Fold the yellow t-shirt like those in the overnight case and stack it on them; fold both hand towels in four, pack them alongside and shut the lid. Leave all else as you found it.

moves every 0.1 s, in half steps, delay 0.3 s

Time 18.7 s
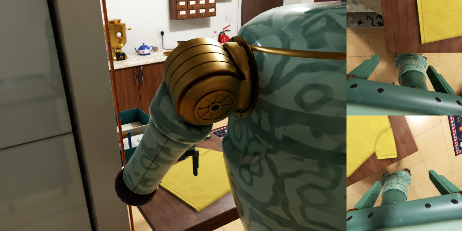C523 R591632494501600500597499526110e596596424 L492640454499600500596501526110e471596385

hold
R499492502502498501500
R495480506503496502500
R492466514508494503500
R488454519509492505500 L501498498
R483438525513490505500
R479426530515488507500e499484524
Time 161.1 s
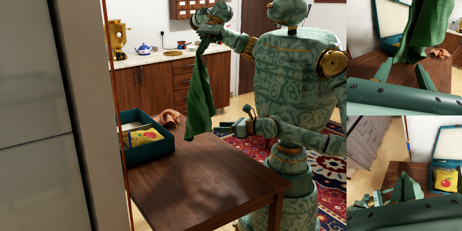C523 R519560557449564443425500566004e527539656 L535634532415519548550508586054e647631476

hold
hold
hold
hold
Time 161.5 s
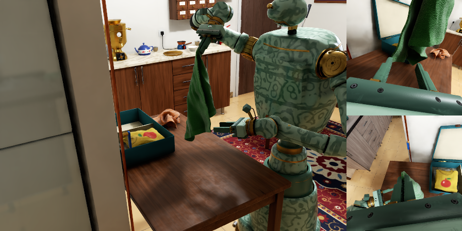C523 R519560557449564443425500566004e527539656 L535634532415519548550508586054e647631476

hold
hold
hold
hold
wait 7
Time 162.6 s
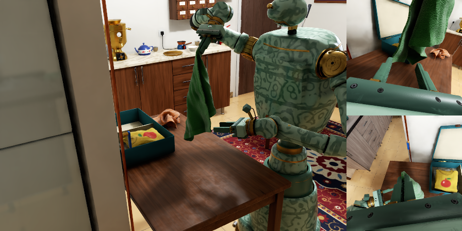C523 R519560557449564443425500566004e527539656 L535634532415519548550508586054e647631476

hold
hold
hold
hold
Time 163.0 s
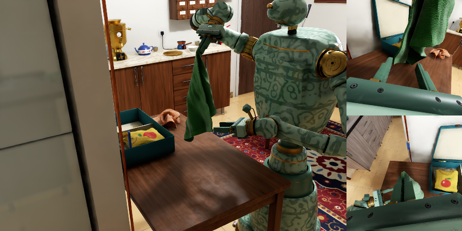C523 R519560557449564443425500566004e527539656 L535634532415519548550508586054e647631476

hold
hold
hold
hold
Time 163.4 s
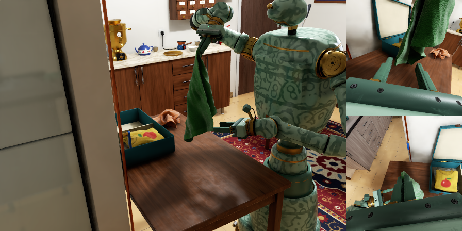C523 R519560557449564443425500566004e527539656 L535634532415519548550508586054e647631476

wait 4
L490498497
L479498491500500500504
L473498489
L473500492
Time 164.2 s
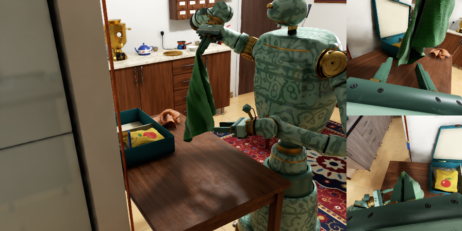C523 R519560557449564443425500566004e527539656 L534634532415519548550508586054e646631476

L472502503
L472504513
L472506516
L475504513
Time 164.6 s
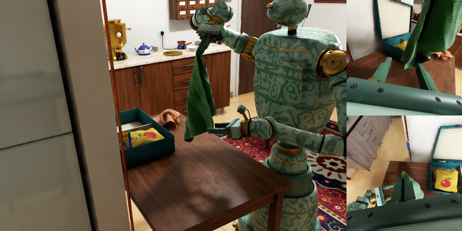C523 R519560557449564443425500567004e527539656 L528634531415519548550507586058e641629475

L485502509
hold
hold
hold
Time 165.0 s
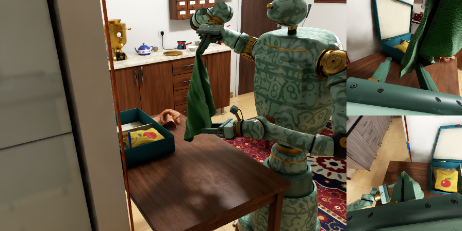C523 R519560557449564443425500566004e527539656 L522635534415519548550508586058e635631478

L502500501500500500460
L502500501500500500460
L500498500500500500460
L500498500500500500490
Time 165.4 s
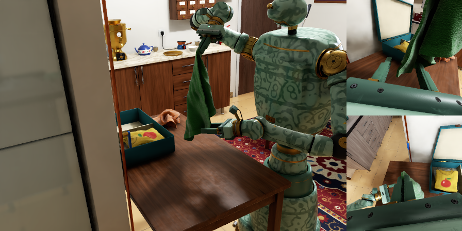C523 R519560557449564443425500566004e527539656 L522635534415519548550508586049e635631478

L500500500500500500495
hold
hold
L502498501
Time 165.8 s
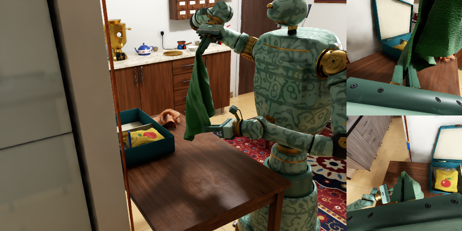C523 R519560557449564443425500566004e527539656 L522635534415519548550508586003e635631478

hold
hold
hold
hold
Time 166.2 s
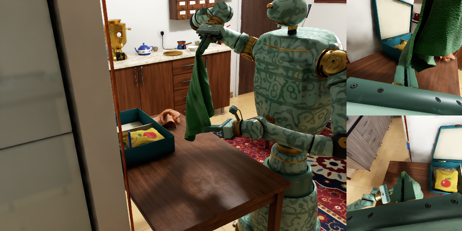C523 R519560557449564443425500566004e527539656 L522635534415519548550508586003e635631478

hold
hold
hold
hold
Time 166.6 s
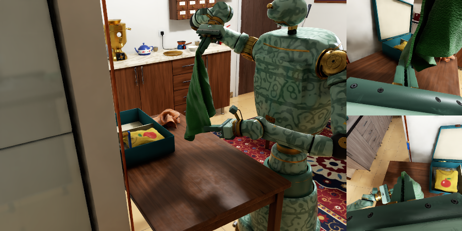C523 R519560557449564443425500566004e527539656 L522635534415519548550508586003e635631478

hold
hold
hold
hold
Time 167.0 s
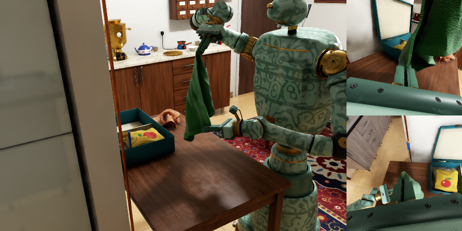C523 R519560557449564443425500566004e527539656 L522635534415519548550508586003e635631478

hold
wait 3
R499502502502498501500 L502494494496500499500
R496504502503494502500 L504488488492502497500
R490506503502492504500 L506482482491502495500
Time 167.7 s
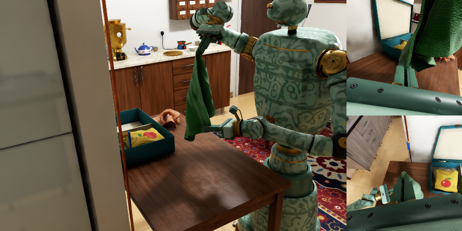C523 R519560557449564443425500566004e527539656 L522635534415519548550508586003e635631478

R488508503503488505500 L509478476488502493500e500476474
R486512502505484507500 L510472467485504490500e497464468
R482514501507482508500 L511466463482504491500e496450459
R482514501508480509500 L512464461480504490500e495444458
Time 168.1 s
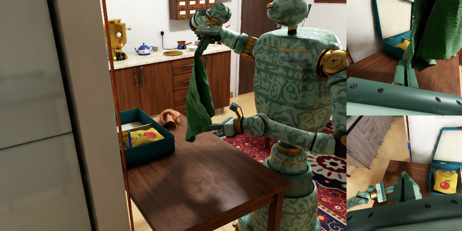C523 R517562557451564441421496561004e526543658 L524632530416526547551512585003e635627474

R483516502508478509500 L512464461480504490500
R482516504507480508500 L512464461480506490500
R480516502507480508500 L512464459480506490500
R482514501508478509500 L512464459480504490500
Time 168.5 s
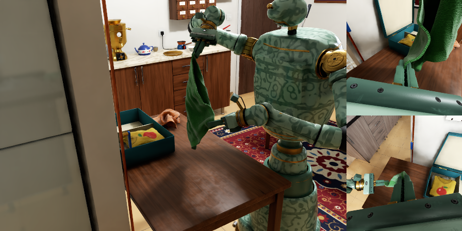C523 R513565558457565438413488548004e524549660 L526624521419538545555519581003e634616466

R483514502508478509500 L512464461480504490500
R482516504507480508500 L512464461480504490500
R482516504507480508500 L511464460480504490500
R483516502508478509500 L511464460480504490500
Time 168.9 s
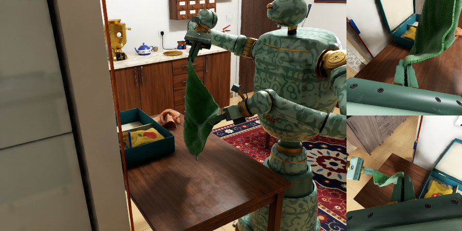C523 R509569558463567436408481533004e523554662 L529616512424551541559526576003e634604460

R484518500507478508500 L508470463480504490500
R484522498507480508500 L506474469480504490500
R484526498508480509500 L501480476480504490500
R487528495508480509500 L496484479480504490500
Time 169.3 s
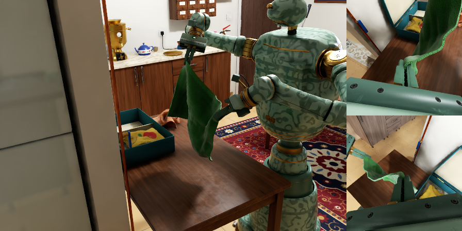C523 R505573558470569434405474516003e522558663 L531609503430563534563532570003e633595457

R487530495507478508500 L496486479480504490500
R487532495507478508500 L498486480480504490500
R487532495507480508500 L496486482480504490500
R487530495508480509500 L496488482480504490500
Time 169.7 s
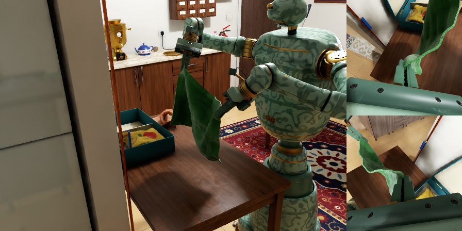C523 R501579557476571434405468500003e521563662 L530605498436572526568537563003e628588456

R487530495508480509500 L498486480479504491500
R488532493507480508500 L498486480480504490500
R487530495507478508500 L498486480480504490500
R485530496508478509500 L496486482480504490500
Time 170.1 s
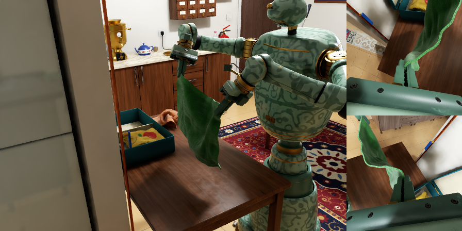C523 R498586556482574435409463483003e520567660 L530603494443580517573540555003e623583457

R487530495508480509500 L495486481480504490500
R489526494507484508500 L497488485483504492500
R490522497506486505500 L498488486487502495500
R493516499505488504500 L500490490489502494500
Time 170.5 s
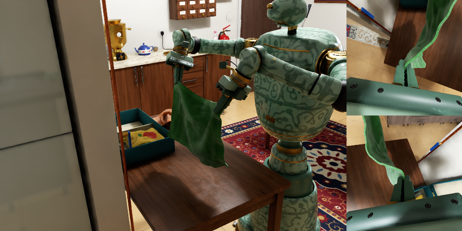C523 R495593555488577437415459467003e518571657 L529600490450586506578542547003e618577459

R497510498502492504500 L501494493492502497500
R498506499 L501496496496500499500
R502500501500498500500
R502498501
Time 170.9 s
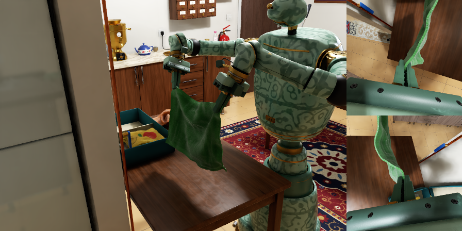C523 R493598554490578439420458458003e518573655 L528598487453588500580542543003e616574460

hold
hold
hold
hold
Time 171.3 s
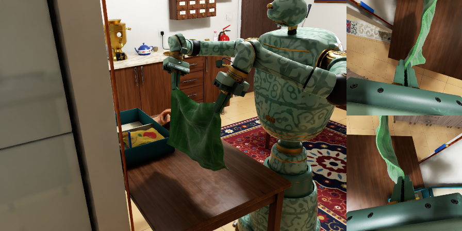C523 R493598554491578438420458458003e518573654 L528598487454589499580542543003e616573460

hold
hold
hold
hold
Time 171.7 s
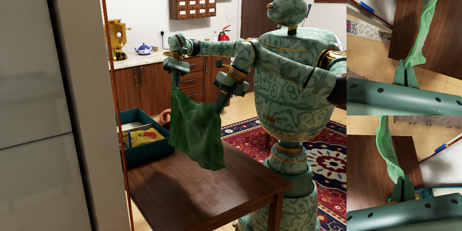C523 R493598554491578438420458458003e518573654 L528598487454589499580542543003e616574460

hold
hold
hold
hold
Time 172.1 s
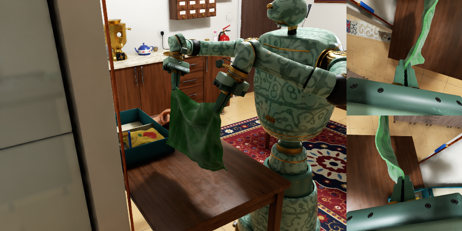C523 R493598554491578438420458458003e518573654 L528598487454589499580542543003e616574460

hold
hold
hold
hold
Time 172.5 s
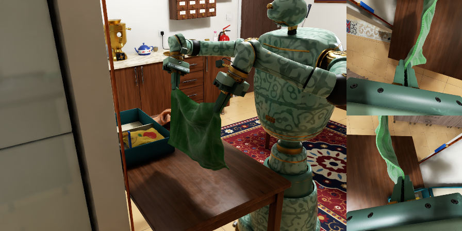C523 R493598554491578438420458458003e518573654 L528598487454589499580542543003e616574460

hold
hold
hold
hold
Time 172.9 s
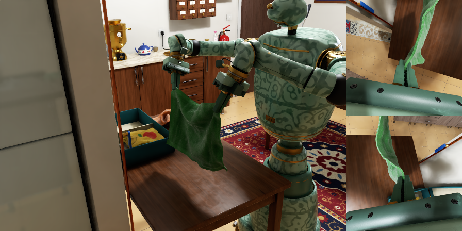C523 R493598554491578438420458458003e518573654 L528598487454589499580542543003e616574460

hold
hold
hold
hold
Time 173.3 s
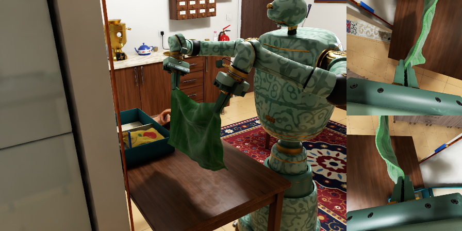C523 R493598554491578438420458458003e518573654 L528598487454589499580542543003e616574460

hold
hold
hold
hold
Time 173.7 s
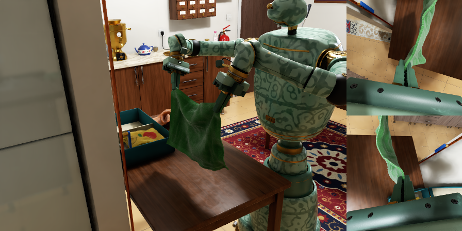C523 R493598554491578438420458458003e518573654 L528598487453589499580542543003e616574460

hold
L500500500
R496504499502500501500 L497504498
R490512497 L492512494
R482522494502500501500 L486520489
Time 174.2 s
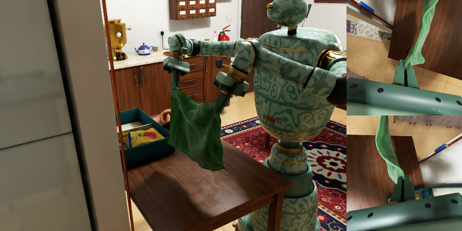C523 R493598554491578438420458458003e518573654 L528598487453589499580542543003e616574460

R476526491e497506488 L480526487
R470534489503502502500 L474534482
R467540490 L473540479
R481546495 L485544486
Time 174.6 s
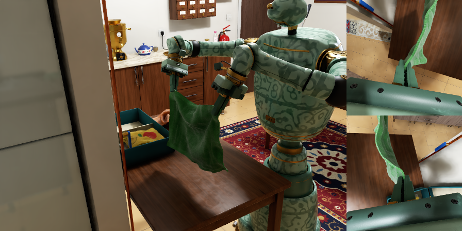C523 R490601553491579439420458458003e517574652 L526601485454589499580542543003e614576461

R499548502502500501500 L500546497
R516546512 L518544506
R529544518 L530544513501502498500
R538538520502500497500 L538540520502502497500
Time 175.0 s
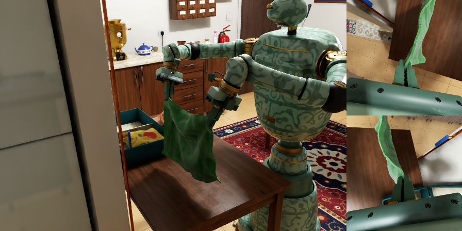C523 R484611551489580441420458458003e517579650 L521611481454589499580542543003e613582462

R543536523504500495500 L543536523502500494500
R546534526502498494500 L547534524502500494500
R547534527503498492500 L547534527502500494500
R546532526505498494500 L546532526503500492500
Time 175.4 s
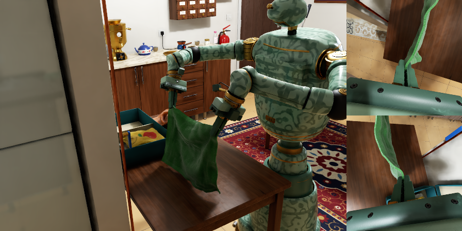C523 R490620555490581442419459458003e519582656 L527620485455589500581541543003e619587460

R546534523504500495500 L546532523503502492500
R546532523502500494500 L547534524505502494500
R546532526503500492500 L547534524504500495500
R547532527505498494500 L546532526503500492500
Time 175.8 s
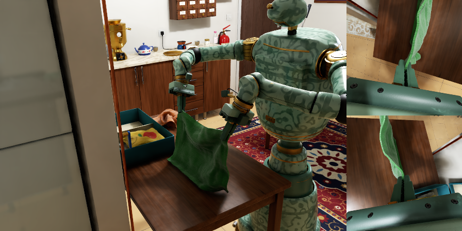C523 R500628560493582444418463456003e521585662 L537628490459591501582537544003e625589458

R546534526505498494500 L546532526503500492500
R547534524505500491500 L547534524505500491500
R549534525507500488500 L547534524507502488500
R549532525507498488500e507502513 L547532527507502488500
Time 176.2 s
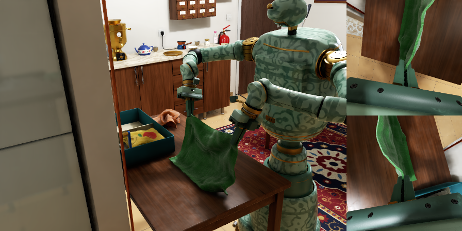C523 R511635565497584446416468456003e523588667 L547635495463593504584532544003e630592456

R546534526507498488500e507502513 L549532525505500487500
R546532526507500488500 L547532524505500487500
R547532527507500488500 L549534525507500488500
R547534527507500488500 L549532525507500488500
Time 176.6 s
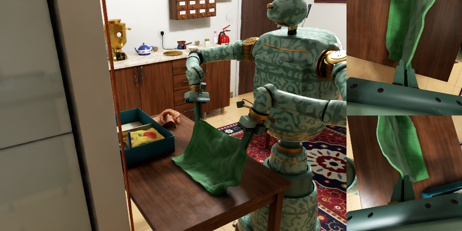C523 R521643571504586449414477454003e525589670 L558643501470595508586523545003e634594456

R547532524507500488500 L546532526507500488500
R541526522506500489500 L538528522506500489500
R534522519505500491500 L534522519505500491500
R526518513503500492500 L527516514503500492500
